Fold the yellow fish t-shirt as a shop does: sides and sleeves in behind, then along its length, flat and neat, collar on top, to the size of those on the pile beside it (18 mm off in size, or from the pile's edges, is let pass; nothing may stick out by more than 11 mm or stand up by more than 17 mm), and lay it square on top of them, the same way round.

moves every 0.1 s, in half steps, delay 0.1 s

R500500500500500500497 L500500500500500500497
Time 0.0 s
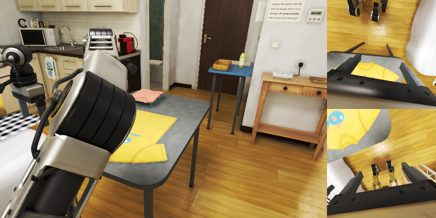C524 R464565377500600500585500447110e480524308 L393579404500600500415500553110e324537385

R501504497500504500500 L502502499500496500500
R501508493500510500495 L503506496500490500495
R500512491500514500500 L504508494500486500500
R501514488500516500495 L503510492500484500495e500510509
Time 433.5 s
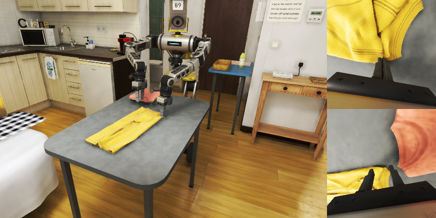C524 R467621554497600492548509588042e442548624 L502631525483598500548508587002e558556575

R512524489497502504500 L498496501505502518500
R508524494497502504500 L500496500504500516500
R505526497 L502498499503500514500
R504526498498500501500 L500496500502500513500
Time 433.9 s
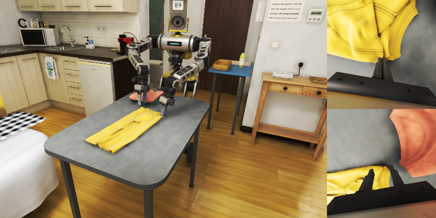C524 R469626553495599491548511587042e446551623 L502631525472596503547511587002e565557573

R503524496 L500496500503500510500
R502520499
R502518499
R499516498
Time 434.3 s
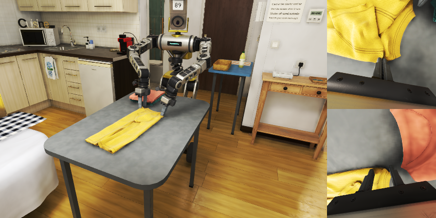C524 R469630553495599490548511587042e448554622 L502630525468595504547512588002e567558573

R500512500
R500508500
R500504500500500500495
R498500496
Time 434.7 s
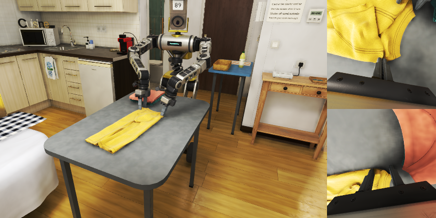C524 R469632552495599490548511587037e448555622 L502630525468595504547512588002e567558573

R497500495500500500495
R498502496
R498502496500500500492
R497500495
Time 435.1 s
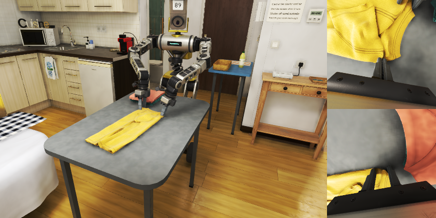C524 R469632552495599490548511587024e449555622 L502630525468595504547512588002e567558573

R497502495500500500497
R497502495
R497502495500500500492
R497502495
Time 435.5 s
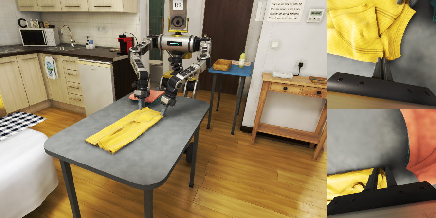C524 R468632550495599490548511587014e451555622 L502630525468595504547512588002e567558573

R497502495500500500496
R495502494
R495504494500500500495
R497504495500500500495
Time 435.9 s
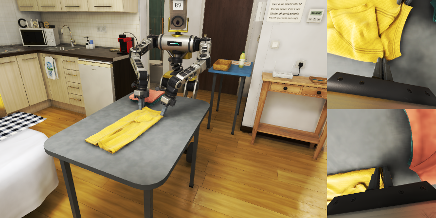C524 R467632549495599489548512587005e452555621 L502630525468595504547512588002e567558573

R498506496
hold
hold
hold
R498504501500500496500 L500500500499500498505
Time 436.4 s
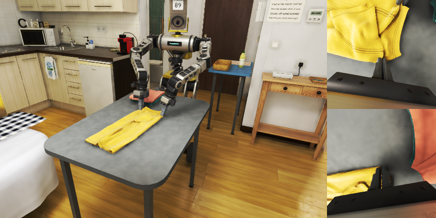C524 R468632548495599489548512587004e453556621 L502630525468595504547512588002e567558573

R497504499498500492500 L501498502497500495510
R496504500495500489500 L502498504495500494500
R498502501493500486500 L503498505494500492509
R498500501494500483500 L504498507492498488500
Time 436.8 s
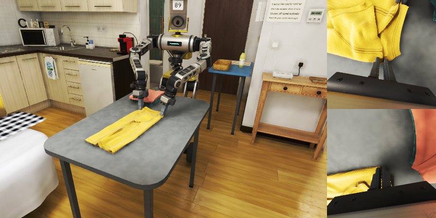C524 R467632548501599487549511587004e448556623 L502630526472596501547513587021e568556573

R498498501494498483500 L504496507491498487510e500478496
R498498501494498483500 L506498508493500486500e496478497
R498498501494500483500 L505500511495500485511
R500498500494500488500 L505504513495498485500
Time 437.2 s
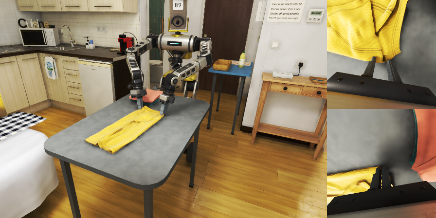C524 R467631548514597482549509586004e442557626 L503629528481598495548513587042e567552572

R500498500495500491500 L505502511493498486500
R500500500497500495500 L504504507494500488500
L501504502495500491500
L500508500497500495500
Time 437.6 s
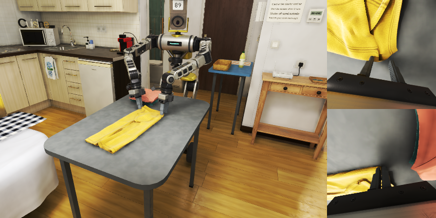C524 R467630548520596479550509586004e440558628 L504630530491599490548513587042e565550572

R500500500 L500508500498500496500
L500510500
L500508500499500498500
hold
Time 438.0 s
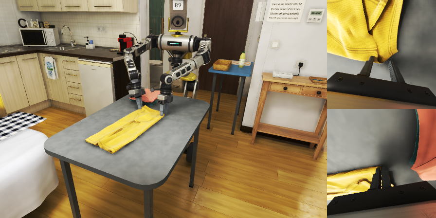C524 R467630548520596479550509586004e440558628 L504632530494599489549513586042e564551572

L499502498500500500496
L498504496
L497504495500500500490
L497504495
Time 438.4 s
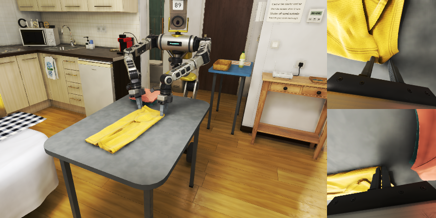C524 R467630548520596479550509586004e440558628 L504632529494599489549513586033e563552573

L497502495500500500493
L496502493
L495502496500500500495
L497502495
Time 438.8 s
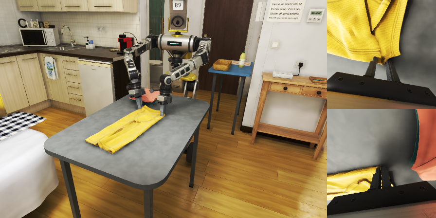C524 R467630548520596479550509586004e440558628 L503632528494599489549513586021e561552573

L497504495500500500493
L496504493
L497504495500500500495
L497504495
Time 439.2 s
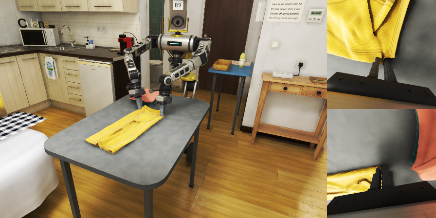C524 R467630548520596479550509586004e440558628 L502632527494599489549513586010e560553574

L497504495502500499495
L497504495502500499495
L497506495
hold
